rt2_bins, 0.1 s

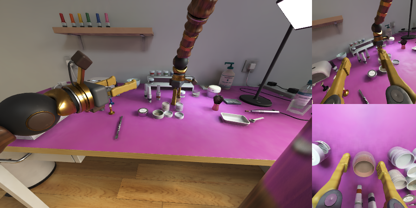R 485 -521 20, 0 0 -100, -35 94 0, 71. L 480 -202 183, 34 -94 0, -94 -34 0, 76. Camera 157 -61 283, 65 -60 -47, -67 -74 1

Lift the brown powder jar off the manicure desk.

0 128 128 128 128 128 128 135 128 128 128 128 128 128 62
